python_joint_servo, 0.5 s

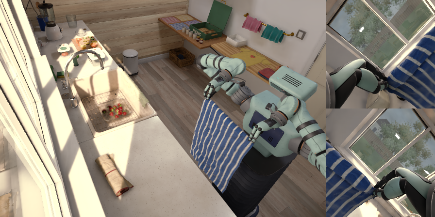R joints 112 82 -48 128 123 -119 112, 374 -193 1416, 40 -1 -92, 92 -1 40, 0, tips 13 31 105, 18 41 105, 2 39 105. L joints 113 59 -48 124 126 -137 135, 378 93 1403, 40 -1 -92, -92 1 -40, 0, tips 14 -30 104, 18 -41 105, 3 -36 104. Torso joints 338. Base. Camera 1010 366 2063, -42 -61 -67, -85 52 6
right.servo_j([1.948, 1.435, -0.832, 2.230, 2.143, -2.074, 1.947])
right.gripper.move(0.000)
right.move_thumb(0.013, 0.031, 0.105)
right.move_index(0.018, 0.041, 0.105)
right.move_middle(0.002, 0.039, 0.105)
left.servo_j([1.975, 1.035, -0.834, 2.169, 2.201, -2.394, 2.358])
left.gripper.move(0.000)
left.move_thumb(0.014, -0.030, 0.104)
left.move_index(0.018, -0.041, 0.105)
left.move_middle(0.003, -0.036, 0.104)
torso.move(0.338)
base.move(0.000, 0.000, 0.000)

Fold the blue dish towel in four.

right.servo_j([1.879, 1.483, -0.868, 2.342, 2.191, -2.016, 1.995])
right.move_thumb(0.015, 0.054, 0.095)
right.move_index(0.016, 0.028, 0.099)
right.move_middle(0.004, 0.033, 0.102)
left.servo_j([1.904, 1.048, -0.896, 2.299, 2.226, -2.323, 2.451])
left.move_thumb(0.015, -0.048, 0.096)
left.move_index(0.016, -0.026, 0.098)
left.move_middle(0.004, -0.032, 0.102)
